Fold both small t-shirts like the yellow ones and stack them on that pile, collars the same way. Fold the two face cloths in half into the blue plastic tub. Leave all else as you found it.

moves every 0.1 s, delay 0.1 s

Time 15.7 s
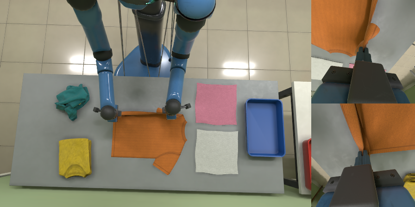C580 R440855296501599513497513401004e429798367 L518840293500600502503498600004e531802367

R499500492506500500500 L500504472502514500500
R499501493506500499500 L499506473503513501500
R500502493507500499500 L499508474504513501500
R500502493507500500500 L499510477505512501500
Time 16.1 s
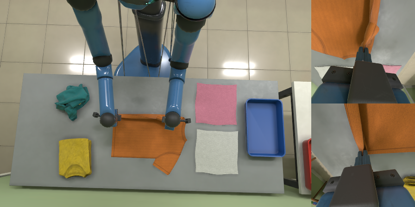C580 R440856293501598521497521402004e430795360 L518842283500600506521494598004e529801356

R500502494507500500500 L499512479505510500500
R500503495507500500500 L499513481506509500500
R499503495507500500500 L499514483507509501500
R499504496507500500500 L500514486508507501500
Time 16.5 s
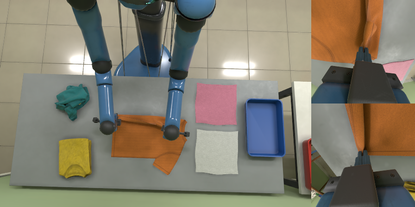C580 R440857290502595532497532405004e431791350 L518847273501599515537486592004e528797343

R500504497506500500500 L500514489509505501500
R500503497506500499500 L500513491510504501500
R500503498506500499500 L500512492510504501500
R500503498505500500500 L500512494510503501500
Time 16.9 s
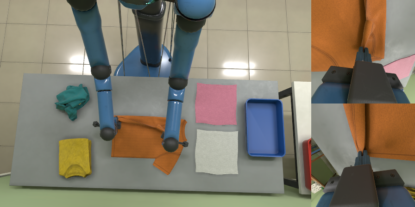C580 R439859289502591541498541409004e431785341 L518854267501596529545473585004e526791329

R500503499505500500500 L500511495509502500500
R500502499505500500500 L500510496508502500500
R500501500504500500500 L500507498508502500500
L500503499
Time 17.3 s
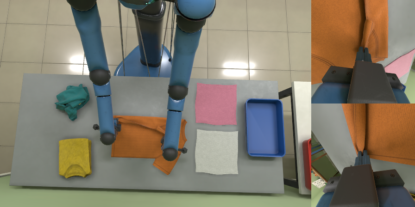C580 R439860288502587549498549413004e431778333 L518859265502590543549462578004e525782316

R500500500 L500501500501500500500
hold
hold
hold
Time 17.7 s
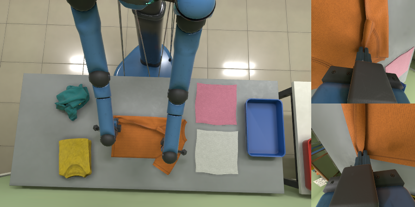C580 R439860288502587550498550413004e432776331 L518860265502588547549458576004e525779311

hold
hold
L500499504501500500500
R500499501500500501510 L500499507501500501510
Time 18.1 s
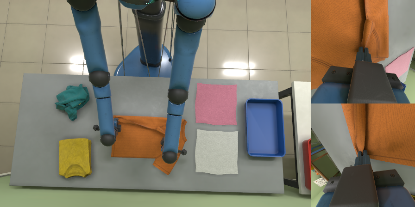C580 R439860288502587550498550413004e432776331 L518860265502588547549459576004e525779311

R500499500500500501508 L500500506500500501508
R501499500500500500532 L499499503500500500532
R500499498499500500500
R500499497 L498499499500500500500
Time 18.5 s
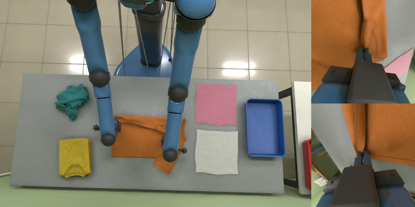C580 R440860288502587550497550413012e432776331 L518860267501588547550458576012e525781314

R500498496498500500500 L498498497499500500500
R500497495496500500500 L498497496498500500500
R500498494495500500500 L497498495498500500500
R500498494495500500500 L496497493498500500500
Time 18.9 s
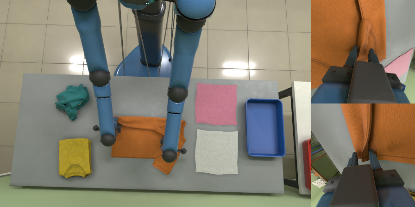C580 R439859286502588547497547412036e432778333 L517859266502589546549459577036e525781314

R500498496
hold
hold
hold
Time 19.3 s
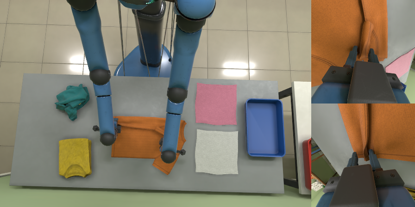C580 R439859284502590543497543410036e432779334 L516859264502590544549461578036e524780313

hold
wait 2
L501499500
hold
hold
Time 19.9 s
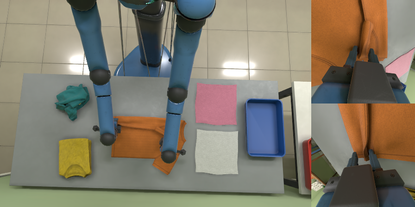C580 R439859284502590543497543410036e432779334 L516858264502590544549461578036e524780313

L500500501
R500500500499500500500
R499500498497500500500 L499499499498500500500
R499499496496500501500 L498499498497500500500
R500499494494500501500 L497498498496500500500
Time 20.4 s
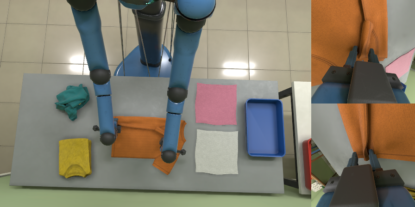C580 R439859284502591541497541409036e431780335 L516858264501590543549462578036e524781314

R500499493493500500500 L497497496495500501500
R500498492492500500500 L497496494494500501500
R499497490491500501497 L497495492493500500497
R499496488491500501500 L497493491493500500500
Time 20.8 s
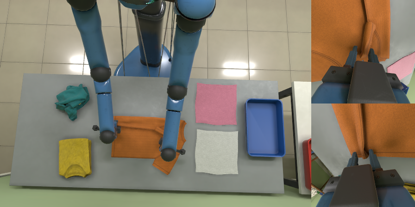C580 R439858281501595531497531405036e431784340 L515857262501593536550468581036e524784318

R500494487492500500500 L498491489492500500500
R500492485492500500500 L498489487492501500500
R500491483491500500500 L499488485491501500500
R499486481491500500500 L500483481490500501500
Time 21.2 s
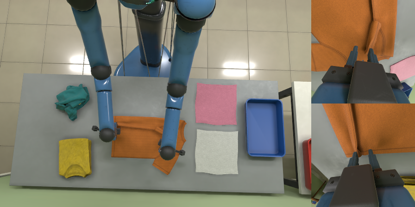C580 R439856274500598519497519402033e431786342 L513853257501597525550478584033e524786321

R499479479491500500500 L500478477489500501500
R499474478492500501500 L500474473488501500500
R499471477493500501500 L499472472489501500500
R500470476495500500500 L499471472492501501500
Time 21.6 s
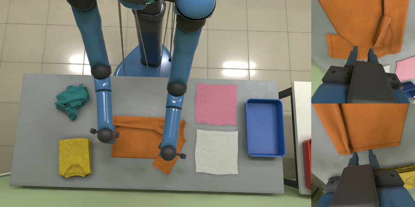C580 R439847265500600505496505400033e431785342 L513844247500600508551493586033e524786321

R499470476497500500500 L500471472495501500500
R499471478 L501473474
R499472479 L501475476
R499474481 L502476477
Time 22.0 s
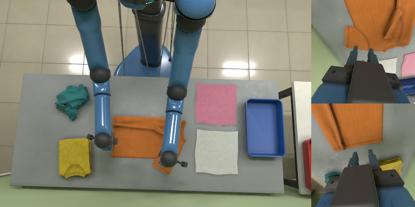C580 R438834255499600500497500400033e431779334 L513832235500600500552500585033e524781314

R500475483 L502476479
R500475484 L502477481500501500500
R499476485 L502479483
R499479486 L502482484
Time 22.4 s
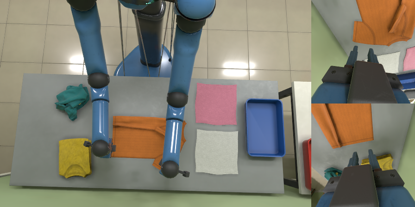C580 R438823247499600500497500400033e432771326 L514821225500600500553500585033e523771304

R500482488 L502484486
R500484490 L502486488
R500487492 L501488490
R500492496 L501493495
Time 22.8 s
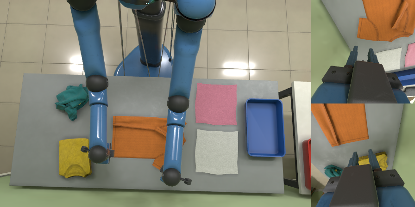C580 R438814241499600500497500400033e432764320 L515814218500600500553500585033e523763297

R500497499
L500500501
hold
hold
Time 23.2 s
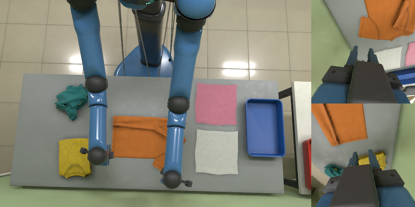C580 R438812240499600500497500400033e432762319 L515812217500600500553500585033e524761296

R500503501 L500503500
R500509501e500511501 L500509500e500510501
R500515500e500518501 L500515501e500518501
R500520500e500521500 L500520500e500522501
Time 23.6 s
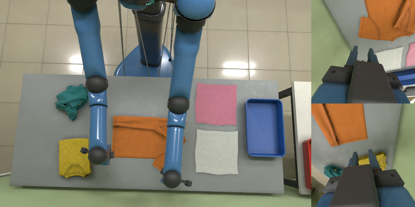C580 R438816240499600500497500400033e432764319 L515816217500600500553500585033e524763296

R500524499e500522501 L500524499e500522501
R500528500e500523501 L500528500e500523501
R500524500e500523501 L500524501e500523501
R500521500e500522501 L500521501e500522501
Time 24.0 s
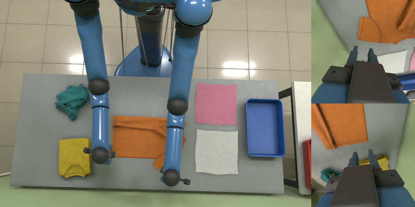C580 R438827240499600500497500400033e432774319 L515827217500600500553500585033e524773296

R500520501e500522501 L500520500e500521500
R500521501e500522501 L500521500e500521500
R500521500e500522501 L500521500e500522501
R500521500e500522500 L500521500e500522501
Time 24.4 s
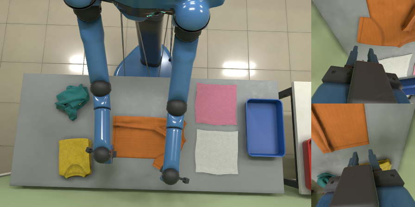C580 R438837240499600500497500400033e432784319 L515836217500600500553500585033e524782296

R500521500e500522501 L500522500e500522501
R500521500e500522501 L500521500e500522501
R500521500e500522501 L500521501e500522501
R500518500e500521500 L500518500e500521500
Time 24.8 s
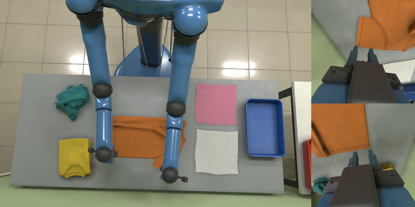C580 R438846240499600500497500400033e432794319 L515846217500600500553500585033e524792296

R500513500e500520500 L500513500e500520500
R500507500 L500506500
hold
hold
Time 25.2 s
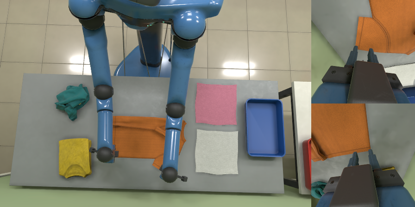C580 R438851240499600500497500400033e432801319 L515851217500600500553500585033e524800296

hold
R500500501
hold
R500502500 L499503500
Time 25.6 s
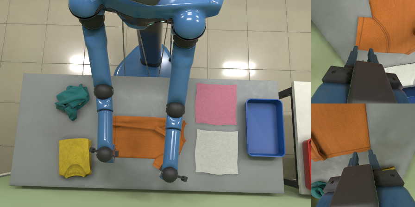C580 R438851240499600500497500400033e432801319 L515851217500600500553500585033e524800296

R500506500 L499506500
R500510499499500500497 L498510499500501501497
R500514498500500499497 L498514499500501501497
R499516498 L498515499
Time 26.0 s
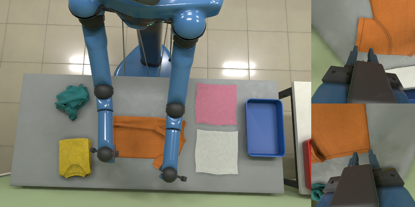C580 R438855240500600500497500400033e432801319 L514855217499600500553500584033e523799296

R499515498 L497516498
R500514499 L497514498499500500500
R500511499499500500500 L498511498
R500507500 L499507499
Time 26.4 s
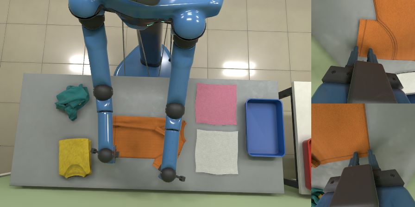C580 R438861239500600500496500400030e432800318 L513861216499600500554500584030e523798295

R500504501500500500497 L499502500500500500497
R500501500500500500497
R500499500500500500496
R500499500500500500508
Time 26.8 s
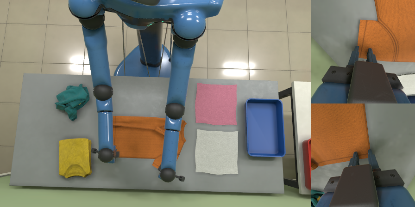C580 R438863239500600500496500400027e432800318 L513863216499600500554500584027e523798295

hold
hold
R500501500 L500501500
R500502500
R500503500 L500501500
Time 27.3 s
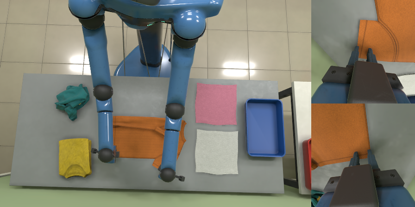C580 R437863239500600500496500400028e432800318 L513863216499600500554500584027e523797295

R500503501 L501502501
R500504501
L500502500
hold
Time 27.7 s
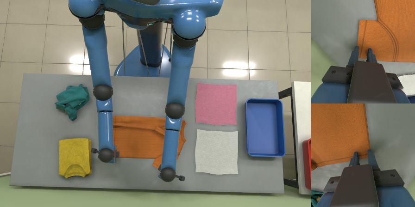C580 R438863239500600500496500400028e432800318 L513863216499600500554501584027e523798295

L500503500
R500503500
hold
R500503501500500500494 L500503500500500500495
R500503502 L500503501
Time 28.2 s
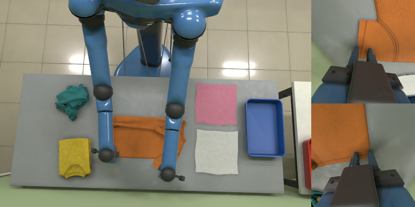C580 R437863239500600500496500400028e432799318 L513863216499600500554501584027e523798295

R501504503500500500490 L501503502500500500490
R501504504 L502503503
R500503504500500500490 L502503504501500500494
R500504505 L502503504
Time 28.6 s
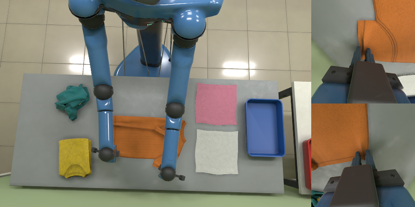C580 R438863240500600499496499400018e432801319 L514863216499600499554501584017e523799296

R500504504500500500497 L503503504501500500497
R500504505 L503503504
R500505505501500500495 L502503503500500500495
R500505504 L501503503
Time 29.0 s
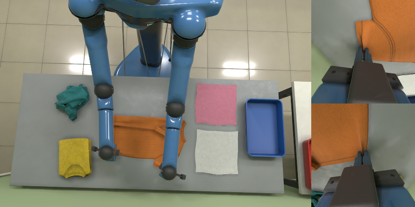C580 R438863241500600499497499400007e432804321 L515863218499600500553501584007e524801297

R500504503 L501504502
hold
hold
R500505501
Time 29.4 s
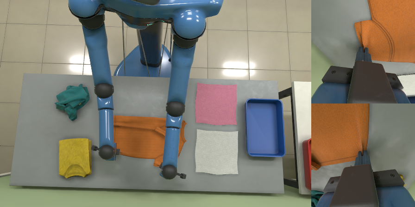C580 R438863242500600499497499400004e432805322 L515863218499600499554501584004e524803298

hold
hold
L500503501
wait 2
R500503502500500500500 L500499502499499500500
R500502502498500500500 L501495503498499500500
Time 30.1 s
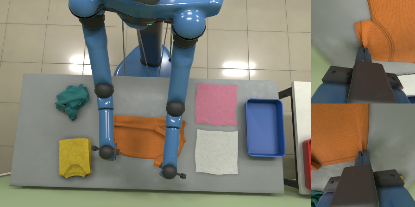C580 R438863242500600499497499400004e432805322 L515863219499600499553501585004e524804299

R500500502 L500491503496498500500
R500498503497500500500 L500487505495497500500
R500496503496500500500 L500486507495497500500
R500495503496500500500 L500485508495497500500
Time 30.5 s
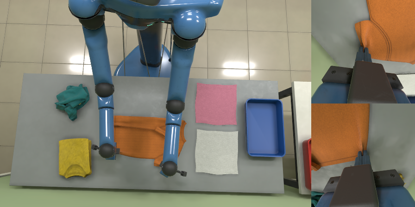C580 R438863242500600496497496400004e432808325 L515860220499600493551506586004e524809303

R500494503496501500500 L500484509494495500500
R500494503495501500500 L500484510494493501500
R500494504494500500500 L501484513494492502500
R500493505493500500500 L501484516494491502500
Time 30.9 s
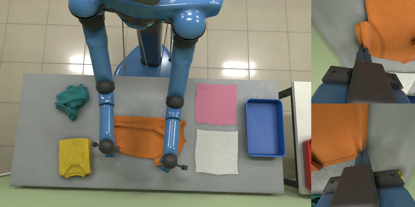C580 R438860244500599489496489401004e431813329 L515852224499599484544514589004e524816310

R500494507493500500500 L501484519494490502500
R500494507493500501500 L500485522493489503500
R500495507493500501500 L500487523493488504500
R500496508493500500500 L501489525493486504500
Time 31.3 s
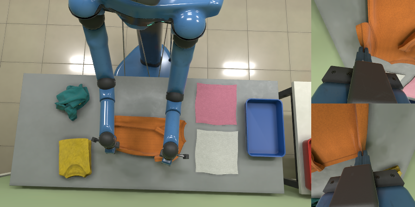C580 R438858246499598478496478402004e431820336 L515845232499596473530526592004e525824319

R501497508492500500500 L501491526493486505500
R501497508492500500500 L501494527493486506500
R500498509492500500500 L501498527493486506500
R500499509492500501500 L501500527493486506500
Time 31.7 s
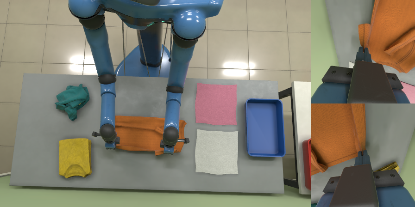C580 R438856250499595467496467406004e431826344 L516841244498593462507538592004e526831332

R501500508492500501500 L501502526493486506500
R501501507492500500500 L501504525494487507500
R500502507492500500500 L501507524494488507500
R500502507492500500500 L501509522494489506500
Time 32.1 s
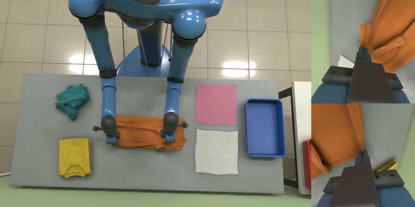C580 R438856253498590456496456410004e431831354 L516842256498588453484547587004e528837347

R500503506492500500500 L500510520494491506500
R500504505493500500500 L500511517494492505500
R500504505493500501500 L501512514494493504500
R500503504493500501500 L501512512494495504500
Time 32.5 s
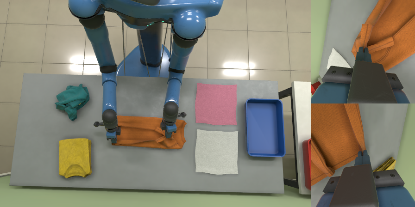C580 R438857256498584445496445417004e430835364 L517847265499582443466553578004e531840367

R500503503494500500500 L500511510495496504500
R500503502494500500500 L500511508495496503500
R500503502495500500500 L500511506496497502500
R500503502496500500500 L500509505496498502500
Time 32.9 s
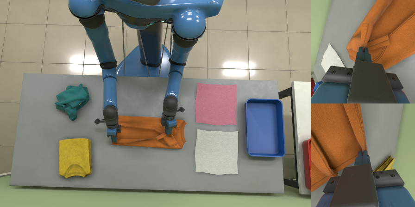C580 R438859258498579438497438421004e429837369 L517852269498578438459556572004e532840376

R500503501496500500500 L500508504497499502500
R500503501496500500500 L500507503498499501500
L501504501
hold
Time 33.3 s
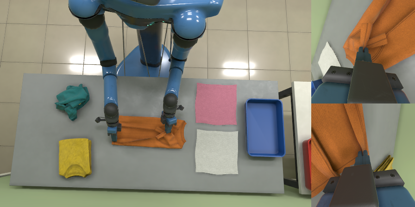C580 R438860258498575434497434425004e429838373 L517855271498575434456558568004e534840382

L500500500
hold
hold
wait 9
R500500501 L500500503499500500500
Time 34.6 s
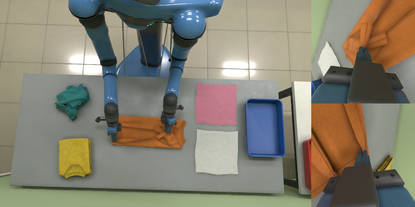C580 R438860258498575434497433425004e429838373 L517856271498575434456559568004e534840383

R500500502 L501500505
R500499503499499501500 L501500506499499501500
R501499503499499501510 L500500506499499501510
R501499503500500500508 L500500506500500500508
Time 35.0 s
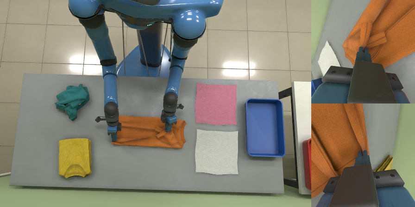C580 R438860259498574433497433426004e429838374 L517856272498574433455559567004e534839385

R500498503500500500526 L500499506500500500526
R500498504501500500500 L500499506500500500500
R500498504503500500500 L500499506501500500500
R500498504505500500500 L500499506503500500500
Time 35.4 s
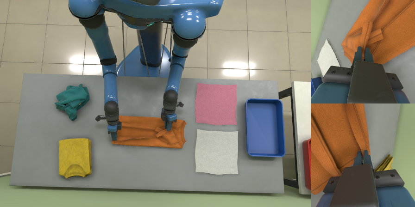C580 R438860261498575434498434425015e429838375 L517856275498574433455559567014e535839388

R500499505507500500500 L500498505503500500500
R500499505507500500500 L499498505504500500500
R500498504507500500500 L499498504504500500500
L499498502
